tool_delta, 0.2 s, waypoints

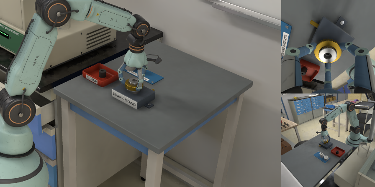R 36 983 1642, 0 100 0, -63 0 -77, 67, tips 0 -42 146, 35 20 146, -37 21 146. Base. Camera 1058, 3 53 85, 100 -6 0

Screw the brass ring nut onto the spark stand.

R499499501500500524485t500517496i481488494m520487494 B500500500
